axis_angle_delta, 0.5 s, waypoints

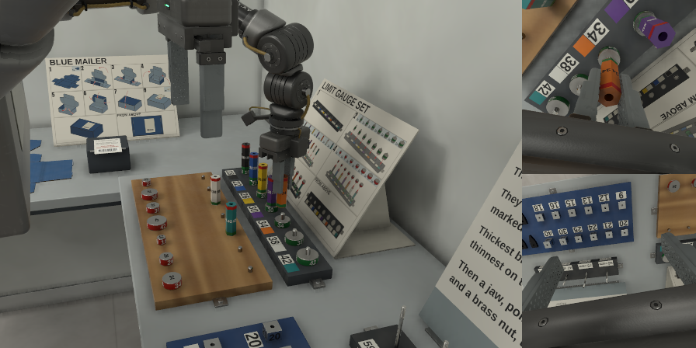R 312 -156 384, 0 0 -100, 0 100 0, 110. L 591 170 99, -1 0 -100, 90 45 -1, 20. Base. Camera 172 -652 540, 37 83 -41, 92 -40 3

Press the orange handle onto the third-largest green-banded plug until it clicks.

right position: -0.1 0.1 0.1
left position: 0.2 -0.4 -0.9; rotation: 0.10 -0.24 -0.97 1.8; gripper: 0.0
base: 0.0 0.0 0.0
